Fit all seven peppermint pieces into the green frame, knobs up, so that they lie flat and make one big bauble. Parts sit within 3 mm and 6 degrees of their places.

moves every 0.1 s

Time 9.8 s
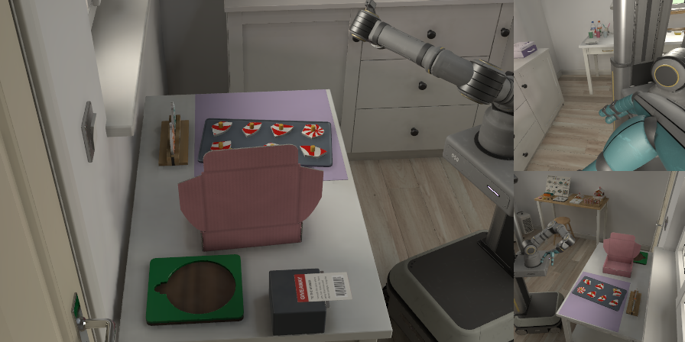C540 R592738671501567574599512488081t513490603i518589604m503590605e627717592

hold
Rm500499500
Ri498500500m500484499
Ri496500500m500463488
Ri496500500m501453468
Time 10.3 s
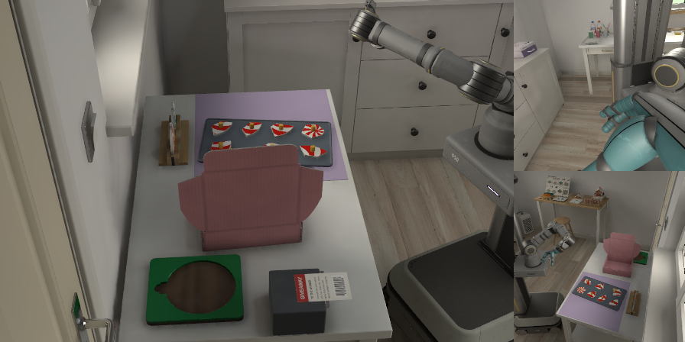C540 R592738671501567574599512488073t513490603i515589604m503562599e627717592

Ri497500500m502465463
hold
Rm501496488
Rm500498494
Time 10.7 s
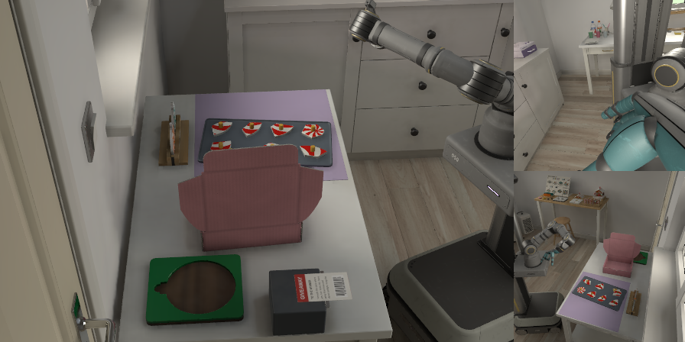C540 R592738671501567574599512488061t513490603i513589604m505537566e627717592

Rm500500496
R500498500m500500497
R500492500e500492500
R500484500e500484500
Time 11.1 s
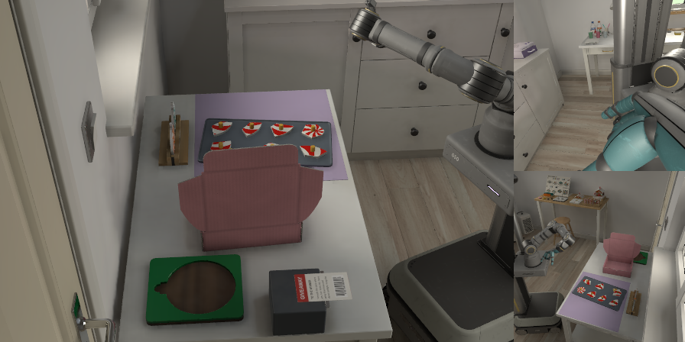C540 R592736671501567574599512488061t513489603i513589604m505537563e627716592

R499476501e500477500
R499470501e500474501
R499469501e500473501
R500472500e500473501
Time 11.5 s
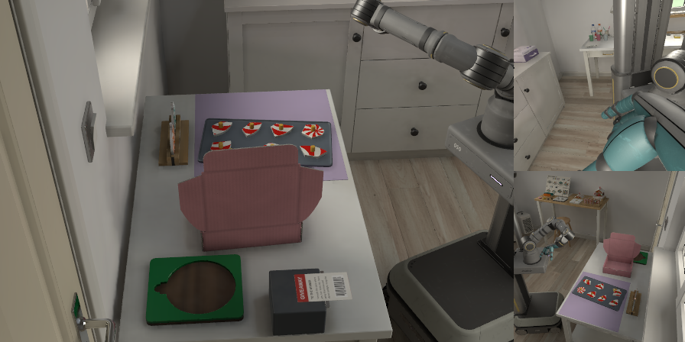C540 R592726671501567574599512488061t513489603i513589604m505537562e627708592

R500475500e500475500
R500477500e500476500
R500476500e500476500
R500476500e500476500
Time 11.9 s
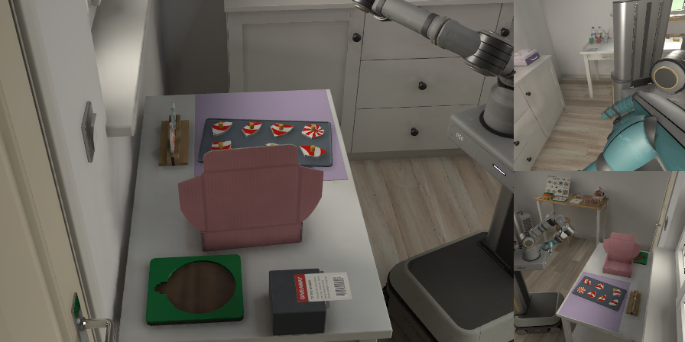C540 R592717671501567574599512488061t513489603i513589604m505537562e627699592

R500475500e500476500
R499476501e499476500
R499480501e499476499
R499487501e499482499
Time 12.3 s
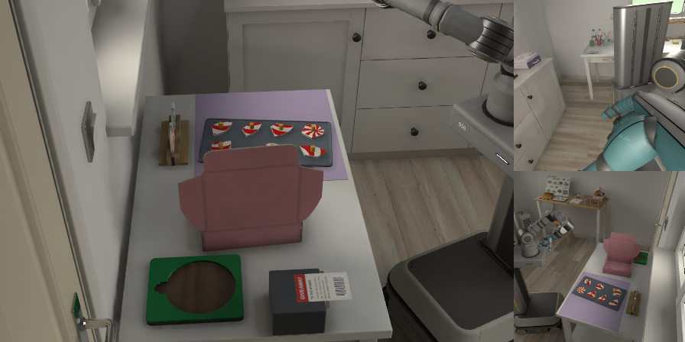C540 R592709671501567574599512488061t513489603i513589604m505537562e627690592

hold
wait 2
R500499500
hold
hold
